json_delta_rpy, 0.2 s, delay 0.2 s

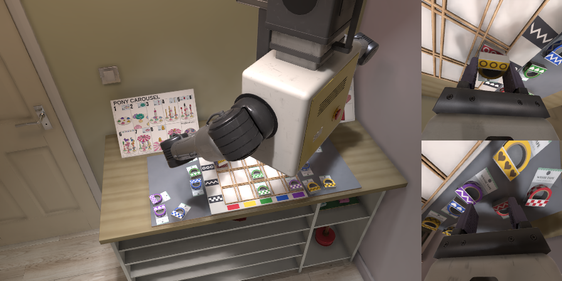R 132 -424 76, 0 0 -100, 41 -91 0, 60. L 372 -105 77, 0 0 -100, 36 93 0, 50. Base. Camera -315 715 1183, 49 -54 -68, -77 -64 -5

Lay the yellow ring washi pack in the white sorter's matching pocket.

{"right": {"position": {"x": -8.4, "y": -12.2, "z": -6.3}, "rotation": {"roll": 0.1, "pitch": -0.1, "yaw": 5.1}}, "left": {"position": {"x": -12.4, "y": -15.9, "z": -4.9}, "rotation": {"roll": 0.1, "pitch": 0.0, "yaw": -5.2}, "grip": 0.52}}
